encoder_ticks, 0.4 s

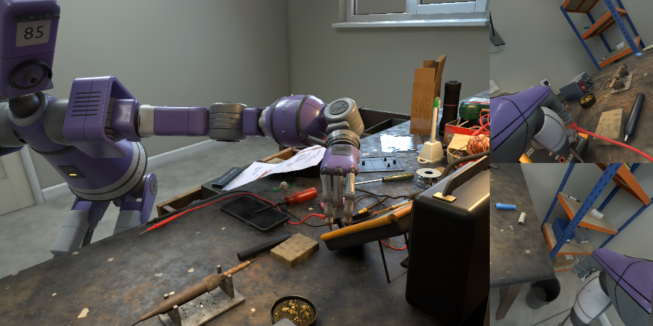R joints 138 21 -74 113 -114 104 -95, 521 16 104, 0 0 -100, 100 0 0, 96, tips 15 -12 123, 21 106 124, 4 106 125, -13 107 122. L joints -8 81 69 36 131 -74 -71, 392 739 57, 46 -7 -88, -88 5 -47, 0, tips 15 -47 120, 17 -62 127, 7 -44 69, -13 -80 123. Torso joints 190. Camera 1017 722 421, -91 -19 -37, -16 98 -9
3618,2288,1201,3333,749,3228,968,96,15,-12,123,21,106,124,4,106,125,-13,107,122,1957,2973,2836,2457,3538,1209,1240,0,15,-47,120,17,-62,127,7,-44,69,-13,-80,123,190

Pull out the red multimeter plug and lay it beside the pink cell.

3618,2288,1201,3333,749,3228,968,96,15,-12,123,21,106,124,4,106,125,-13,107,122,1938,2918,2917,2575,3446,1248,1298,0,21,-75,101,21,-29,112,7,-44,69,-13,-83,121,190
